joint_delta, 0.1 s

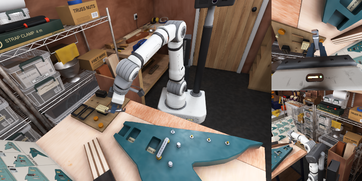R joints 22 4 97 -24 64 60, 493 -257 109, 12 -43 -89, 96 28 -1, 17. Torso joints 336. Base. Camera 877 42 561, -72 -32 -61, -31 94 -13

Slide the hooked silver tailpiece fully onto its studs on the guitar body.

R441486511517489449483
